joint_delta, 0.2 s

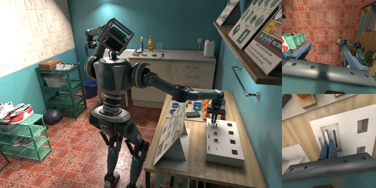R joints 108 112 -118 77 -93 77 -46, 195 -699 90, 2 1 -100, 21 -98 0, 5. L joints 147 -11 110 101 35 79 106, 314 475 411, 0 0 -100, 0 -100 0, 110. Torso joints 390. Base. Camera -1070 -838 870, 79 45 -43, 49 -87 -3

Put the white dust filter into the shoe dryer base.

R519501482496494497499495 L500500500501500499500500 B500500500
